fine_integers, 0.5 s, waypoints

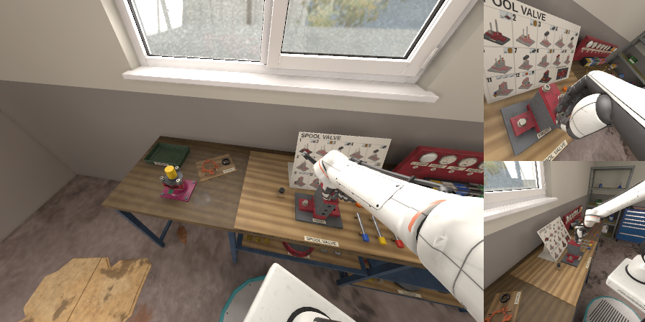R 505 111 221, 0 0 -100, 86 -51 0, 6, tips 22 54 175, 34 79 177, 9 84 177, -14 57 90, -30 56 81. Base. Camera 6 203 807, 56 40 -73, 58 -82 0
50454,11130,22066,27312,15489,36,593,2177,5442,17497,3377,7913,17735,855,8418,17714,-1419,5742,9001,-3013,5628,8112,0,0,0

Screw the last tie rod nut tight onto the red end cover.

50895,10986,22071,31368,-58,35,0,2485,8383,16237,3020,6366,17085,743,6926,17057,-1402,5884,8239,-3000,5822,7499,2,4,-1
